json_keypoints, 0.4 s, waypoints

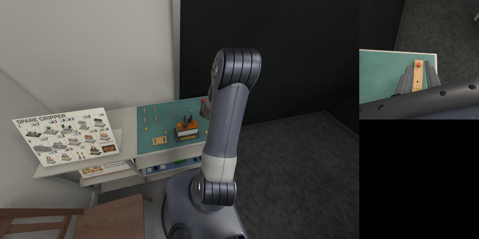R 401 -251 116, 4 -73 -68, -94 -25 22, 26. Base. Head -13 52. Camera 14 151 733, 60 -15 -79, -23 -97 1
{"arm": {"points": [396.2, -163.8, 198.1, 422.4, -245.3, 111.0, 379.3, -256.9, 120.9]}, "base": [0.0, 0.0, 0.000], "head": [-0.230, 0.906]}

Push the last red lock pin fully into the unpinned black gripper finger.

{"arm": {"points": [403.2, -175.0, 145.9, 424.7, -266.6, 68.0, 379.0, -266.2, 68.4]}, "base": [0.1, 0.2, 0.000]}
